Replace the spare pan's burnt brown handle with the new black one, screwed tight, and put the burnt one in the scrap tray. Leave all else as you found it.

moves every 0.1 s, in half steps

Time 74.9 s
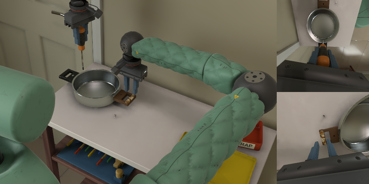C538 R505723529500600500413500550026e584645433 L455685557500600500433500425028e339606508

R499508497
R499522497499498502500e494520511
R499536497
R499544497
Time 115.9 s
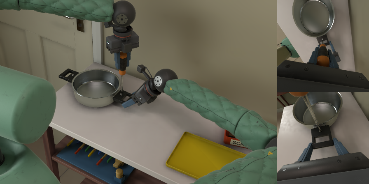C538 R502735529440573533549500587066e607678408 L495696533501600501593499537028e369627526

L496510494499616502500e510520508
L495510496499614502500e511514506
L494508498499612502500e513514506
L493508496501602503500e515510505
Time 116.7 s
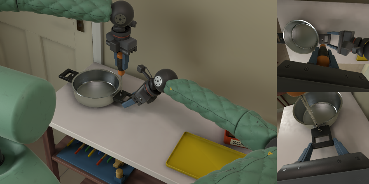C538 R502735529440573533549500587066e607678408 L495696533502600500575499434028e368628526

L497498497e518498502
L499488497499496504500e519474494
L499486497499464502500e523460489
L504490495502430501500e522466490
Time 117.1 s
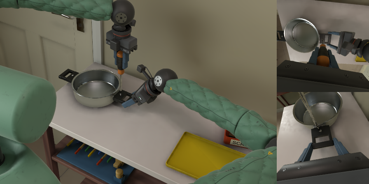C538 R502735530440573533548500588066e607678408 L494695533500600500582500442028e369622524

L506494496502408501500e523476495
L503496499500402500500
L504496501500396500500
L504496501500396500500e523482495
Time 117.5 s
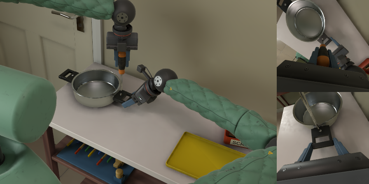C538 R502735530440573533549500587066e607678408 L495695533500600500599500510028e371615522

L502496501500394500500
L501496503500396500500
L499496502500398500500e521478492
L500496500500400500500e517496499
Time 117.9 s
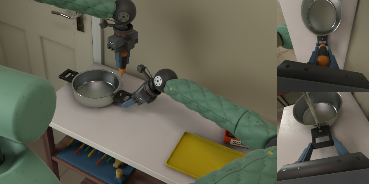C538 R502735530440573533549500587066e607678408 L496695534500600500563500577028e373609519

L501496498502398501500
L500498500502398501500e521484494
L498496499501396498500
L498498499500396500500
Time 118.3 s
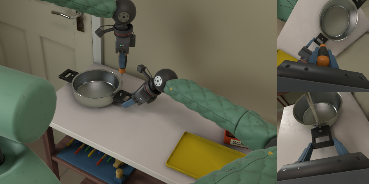C538 R502735529440573533549500587066e607678408 L495695535500600500492500600028e374604516

L497494501500394500500e525478489
R501498498 L496496499500396500500e518494497
L494496498501398498500e511504504
L496498499500396500500e513506506
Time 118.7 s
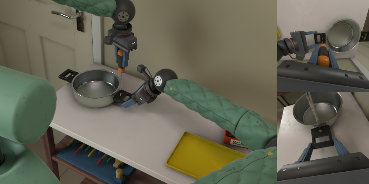C538 R502735530440573533548500587066e607678408 L495695535500600500423500564028e375599514

L497498497500396500500e513508506
L497496497500396500500e511508506
L497496497500394500500e511506506
L497496495500396500500e511506506
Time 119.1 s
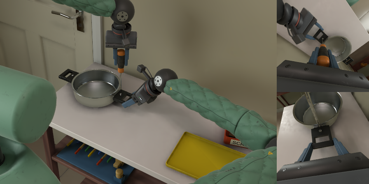C538 R502735530440573533548500587066e607678408 L494695535500600500400500491028e375599513

L497496495500398500500e511506506
L497496495500394500500e511508506
L499496496500422500500e513508506
L502496494502462501500
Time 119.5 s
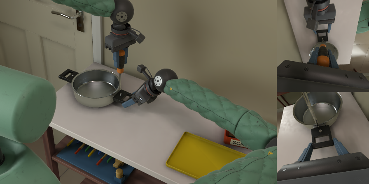C538 R502735530440573533548500587066e607678408 L494695534500600499430500429028e375598513

L501496496
hold
hold
hold
hold
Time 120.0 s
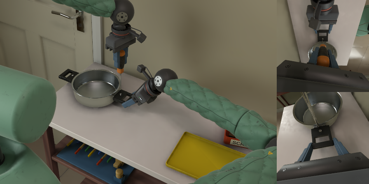C538 R502735530440573533548500587066e607678408 L494695534500600500432500426028e375597513

L499498496e506524515
L499500496e501534522
L499504497e501536522
L498506499e504532520
